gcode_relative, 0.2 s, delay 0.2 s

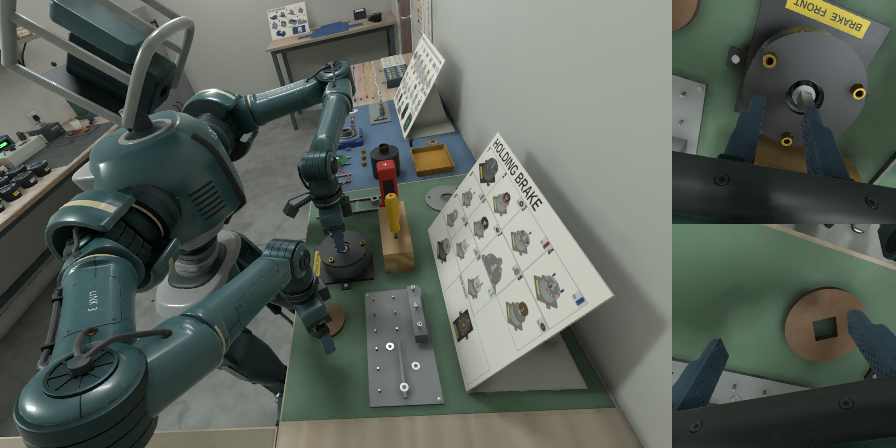R 316 -184 63, -1 2 -100, -59 81 2, 104. L 343 22 102, 1 1 -100, -23 97 1, 33. Base. Camera 525 -527 637, -24 73 -64, 97 14 -20

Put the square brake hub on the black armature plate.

T2 G91 G1 X-0.7 Y39.1 Z-5.0 A-0.1 B-0.1 C12.6 S32.5
